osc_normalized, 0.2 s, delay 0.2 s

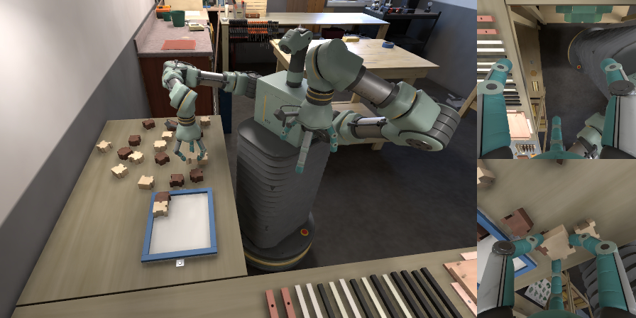R 471 -81 89, -1 0 -100, -100 4 1, 47, tips 0 -32 147, 26 15 146, -28 16 147. L 318 311 290, 0 0 -100, 0 -100 0, 142, tips 0 82 147, 71 -41 147, -71 -41 147. Base. Camera 800 612 703, -48 -59 -64, -79 62 3

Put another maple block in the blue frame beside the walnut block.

[0.152, 0.118, 0.000, 0.008, 0.005, -0.443, 0.54, 0.000, 0.000, 0.000, 0.000, 0.000, 0.000, 0.000, 0.000, 0.000, 0.000, 0.000, 0.000, 0.000, 0.000, 0.000, -1.00, 0.000, 0.000, 0.000, 0.000, 0.000, 0.000, 0.000, 0.000, 0.000, 0.000, 0.000, 0.000]
